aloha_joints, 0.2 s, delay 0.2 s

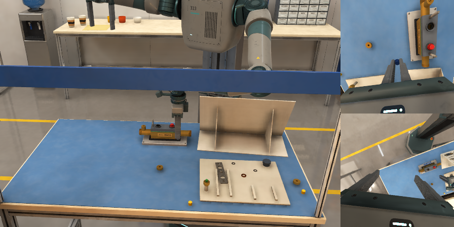R joints 112 80 -80 127 -67 112 -128, 385 -436 518, 0 0 -100, 0 100 0, 128. L joints 64 27 -94 110 -118 84 24, 487 79 105, 0 0 -100, -87 -49 0, 16. Torso joints 930. Base. Camera 1619 788 889, -74 -49 -45, -55 83 0
[1.113, 0.479, -1.636, 1.917, -2.053, 1.459, 0.424, 0.12, 1.949, 1.398, -1.394, 2.213, -1.170, 1.961, -2.241, 1.00, 0.930, 0.000, 0.000, 0.000]

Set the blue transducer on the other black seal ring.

[1.100, 0.239, -1.645, 1.885, -2.066, 1.541, 0.614, 0.10, 1.949, 1.397, -1.394, 2.213, -1.169, 1.961, -2.239, 1.00, 0.930, 0.000, 0.000, 0.000]
